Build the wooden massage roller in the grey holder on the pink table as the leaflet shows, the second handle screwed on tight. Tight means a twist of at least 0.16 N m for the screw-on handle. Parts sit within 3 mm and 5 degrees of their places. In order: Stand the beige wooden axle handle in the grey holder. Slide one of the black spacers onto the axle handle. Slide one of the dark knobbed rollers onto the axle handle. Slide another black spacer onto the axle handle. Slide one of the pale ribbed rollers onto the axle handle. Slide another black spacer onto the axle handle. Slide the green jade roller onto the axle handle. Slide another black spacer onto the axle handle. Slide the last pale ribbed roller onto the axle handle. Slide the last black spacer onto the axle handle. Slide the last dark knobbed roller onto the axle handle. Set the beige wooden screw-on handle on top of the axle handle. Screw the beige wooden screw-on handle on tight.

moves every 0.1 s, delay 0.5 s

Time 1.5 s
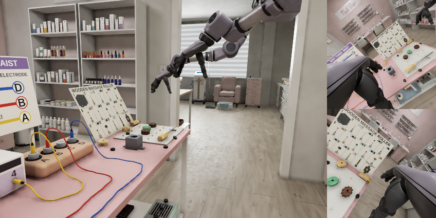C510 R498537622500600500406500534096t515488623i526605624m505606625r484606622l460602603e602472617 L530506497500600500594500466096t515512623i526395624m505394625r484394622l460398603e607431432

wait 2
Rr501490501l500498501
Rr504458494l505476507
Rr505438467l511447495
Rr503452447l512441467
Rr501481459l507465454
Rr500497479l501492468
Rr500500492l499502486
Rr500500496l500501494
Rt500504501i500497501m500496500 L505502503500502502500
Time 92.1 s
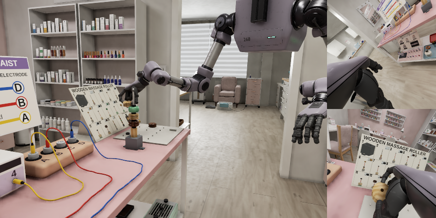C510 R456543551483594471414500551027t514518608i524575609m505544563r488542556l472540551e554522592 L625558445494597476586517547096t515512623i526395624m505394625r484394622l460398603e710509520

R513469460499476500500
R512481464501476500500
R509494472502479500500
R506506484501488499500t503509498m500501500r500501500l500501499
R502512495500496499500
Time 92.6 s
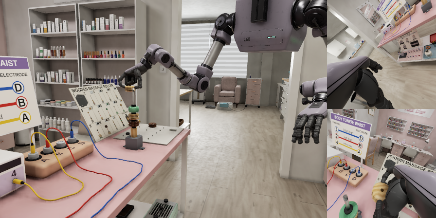C510 R463522531494593465401499516027t514518608i524575609m505544563r488542556l472540551e549520579 L625558445494597476586517547096t515512623i526395624m505394625r484394622l460398603e710509520

R501511499
hold
hold
hold
R499501500
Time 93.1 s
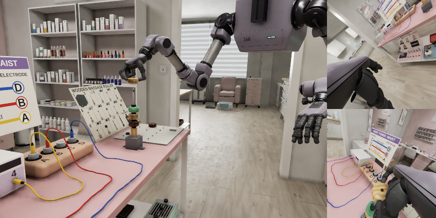C510 R468517516506594467402500482027t515518608i524575609m505545563r488542556l472540551e548518572 L625558445494597476586517547096t515512623i526395624m505394625r484394622l460398603e710509520

R499502500500500499500
R500504500
R500506500
R500508500
R500511500
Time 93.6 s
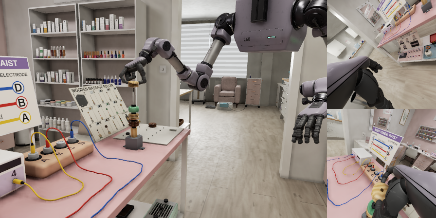C510 R468519516506594467402500481028t515518608i524576609m505545563r488543556l472541551e548518572 L625558445494597476586517547096t515512623i526395624m505394625r484394622l460398603e710509520

R500518500
R500525500
R500529500
R500528500
R500522500
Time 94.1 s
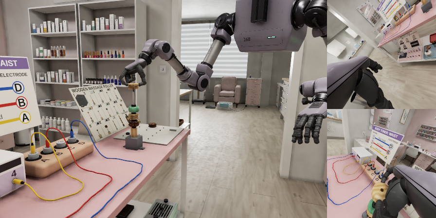C510 R468523516507594467402501481028t515518608i524576609m505545563r488543556l472541551e549519573 L625558445494597476586517547096t515512623i526395624m505394625r484394622l460398603e710509520

R500514500
R500507500
hold
hold
hold
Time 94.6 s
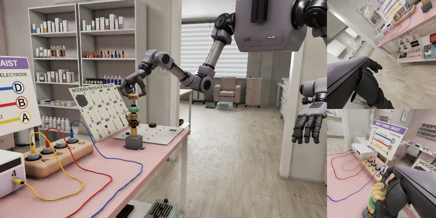C510 R468537516507594467402501481028t515518608i524576609m505545563r488543556l472541550e554521575 L625558445494597476586517547096t515512623i526395624m505394625r484394622l460398603e710509520

Rt501504499i500496499
R500500500t499500500i500499500
Rt500499500i500501500
R500500501
R499499506t501499500i500501500
R497498513i500501501
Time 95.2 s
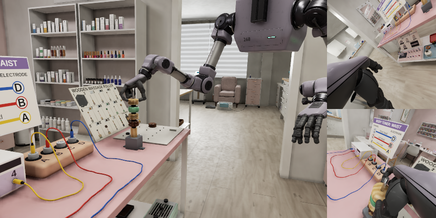C510 R468539516507594467402501481028t515518608i524576609m505545563r488543556l472541550e555522576 L625558445494597476586517547096t515512623i526395624m505394625r484394622l460398603e710509520

R495496522t500495504i500505506m500500501
R493496530t500495506i500505507m500499505r500498504l500499504
R490507534501501500500t500497504i500503504m500499506r500499505l501497505
R487520535501501499500t500498503m500500506r500499505l501498505
R487531535501501499500m500500506r500499505l500499504
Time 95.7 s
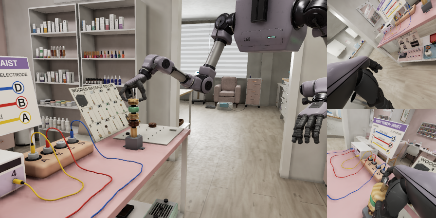C510 R468538517507594466402501481031t515516609i524577610m505545563r488543556l472541550e554522579 L625558445494597476586517547096t515512623i526395624m505394625r484394622l460398603e710509520

R486536535501501499500m500499505r500499505l500500504
R487539534
R487541535500502499500
R488539535500503500500
R488540534500503500500
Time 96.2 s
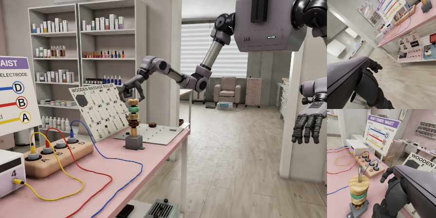C510 R462543535508594468402502482038t515510615i524583616m505544570r488541562l473538556e550520599 L625558445494597476586517547096t515512623i526395624m505394625r484394622l460398603e710509520

R490540531
R492537526499502500500
R495531516
R498525507500502501500
R500512500
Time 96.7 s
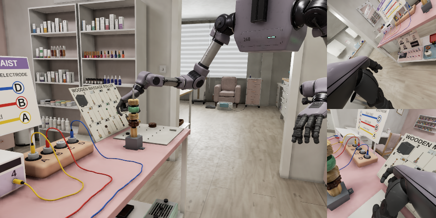C510 R455565554508594468401504485038t515510615i524582616m505543574r489540566l473538559e549517610 L625558445494597476586517547096t515512623i526395624m505394625r484394622l460398603e710509520

hold
hold
R500507501t500502498i500498498
R501515500t500505493i500495493
R501517500t500505494i500495494
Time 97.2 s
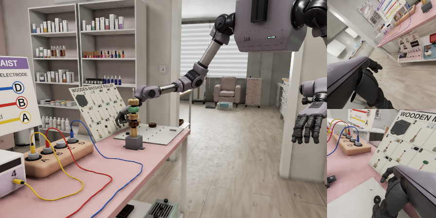C510 R453582563507594467401504489038t515510615i524582616m505543574r489540566l473538559e548517609 L625558445494597476586517547096t515512623i526395624m505394625r484394622l460398603e710509520

R500515500t500505496i500496497
R500512500t500505499i500496500
R500509500i500495500
Rt500506500i499495500
Ri499494500
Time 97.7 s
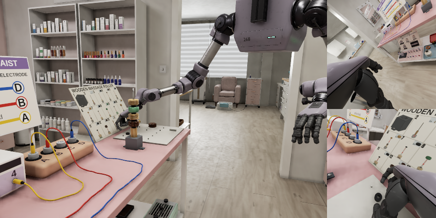C510 R453586563507594467401503489032t515514611i524578611m505543574r489540566l473538559e548518606 L625558445494597476586517547096t515512623i526395624m505394625r484394622l460398603e710509520

Ri499495500
Rt500502500i499494500
Rt500502500i500494500
Rt500502500i500494500
Rt500503500i500494500
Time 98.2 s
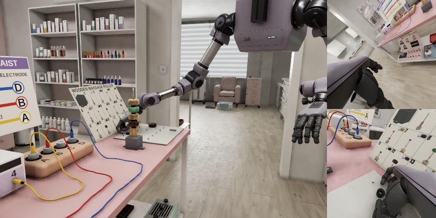C510 R452591563507594467401503489020t515522609i523570610m505543574r489540566l473538559e547518604 L625558445494597476586517547096t515512623i526395624m505394625r484394622l460398603e710509520

Rt500503500i500494500
Rt500504499i500494499
R500499500t500501499i500498498
R500494500t501504498i500497497m500500498r500500498l500500498
R500486500t501506497i500495496m500500497r500500497
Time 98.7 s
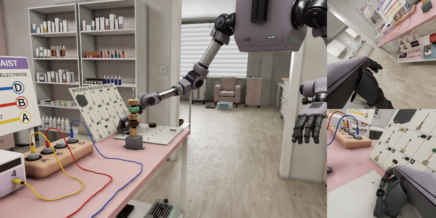C510 R453591563507594467401503489012t516525609i522561610m505543574r489540566l473538559e547518604 L625558445494597476586517547096t515512623i526395624m505394625r484394622l460398603e710509520

R500474497500498500500m500500497r500500497l500500497
R501464492501496499500t501507498i499492497m500500497r500500497
R503458484501494499500m500500497r500500497l500500498
R504453476500493499500m500500497r500500497l500500498
R505453473500493499500
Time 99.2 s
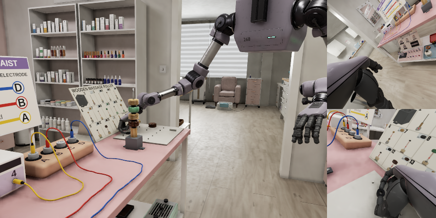C510 R453589563507594467401503489008t515527608i522558609m505543573r489540565l473538558e548518606 L625558445494597476586517547096t515512623i526395624m505394625r484394622l460398603e710509520

R506453471500493499500m500500497r500501497l500501498
R507453469500493499500
R507454469500493499500m500500497r500501498l500501498
R508454469500493500500
R508455470499493500500m500501498r500501499l500501498
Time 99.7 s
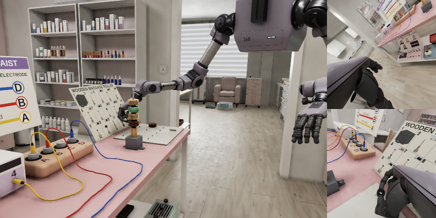C510 R455565554511594469402504479007t515528608i522558610m505543567r489541559l473538554e547516610 L625558445494597476586517547096t515512623i526395624m505394625r484394622l460398603e710509520

R509455470499493500500
R510455469499493500500
R511458468499493500500
R513463467499493500500
R513475469499493499500
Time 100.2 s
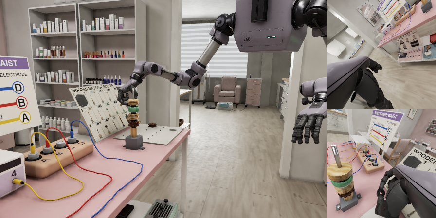C510 R459540537515594470406504467008t515528608i522558610m505544563r488542557l472540552e542515602 L625558445494597476586517547096t515512623i526395624m505394625r484394622l460398603e710509520

R512488473500493499500
R507503484
R503512494
R501510499
R500504500
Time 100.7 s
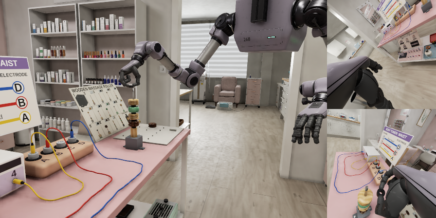C510 R465520521517594471410503456008t515528608i522558610m505544563r488543556l472540551e538514584 L625558445494597476586517547096t515512623i526395624m505394625r484394622l460398603e710509520

hold
hold
R500501501
R499503501500500501500
R499505500
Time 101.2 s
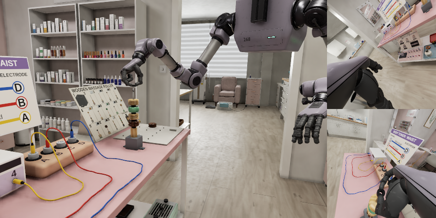C510 R468521516520594472413504451008t515528608i522558610m505544563r488543556l472540551e540514579 L625558445494597476586517547096t515512623i526395624m505394625r484394622l460398603e710509520

R500507499
R500509500
R500511500
R500518500
R500524500
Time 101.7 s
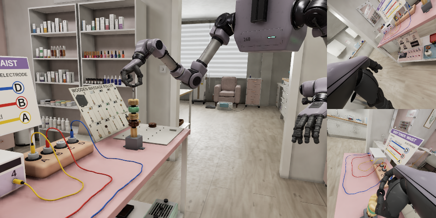C510 R467522516519594472413503451008t515528608i522558610m505544563r488543556l472540551e540515579 L625558445494597476586517547096t515512623i526395624m505394625r484394622l460398603e710509520

R500521500
R500515500
R500508500
hold
hold
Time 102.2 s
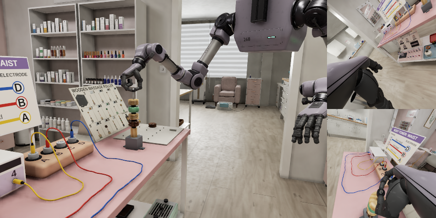C510 R467530516519594472413503451008t515528608i522558610m505544563r488543556l472540551e543517580 L625558445494597476586517547096t515512623i526395624m505394625r484394622l460398603e710509520

hold
hold
hold
hold
Rt502503499i500496498
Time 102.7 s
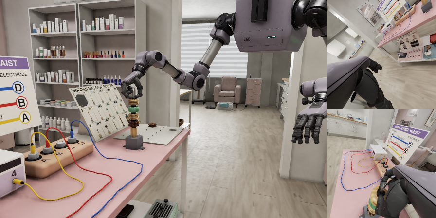C510 R467535516519594472413503451008t515528608i522558610m505544563r488543556l472540551e545518581 L625558445494597476586517547096t515512623i526395624m505394625r484394622l460398603e710509520

R500501500t501500500i500499500
Rt500499500i500501500
R499500501
R497498505t499499499i500501499
R493497510t500498500
R488496517t500495500i501505499m500500501
R485495523500501500500t500493500i501510500m500499505r500498505l500499504
R488499528501508499500t500491502i501512500m500498507r500497506
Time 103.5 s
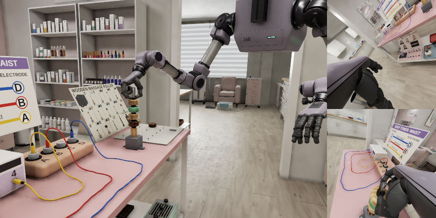C510 R467535516519594472413503451010t515527608i522560611m505544563r488543556l472540551e545518581 L625558445494597476586517547096t515512623i526395624m505394625r484394622l460398603e710509520

R495504530501516499500t501491503i501512500m500499507r500498506l500499505
R503511534502522499500t501491506i501511503m500500506r500500505l500499504
R508517540502526499500t500490511i500508507m500501504l500499504
R511520543502527499500t500491512i501510512r500500502
R513521544503526499500t500490508i501507511r500500501
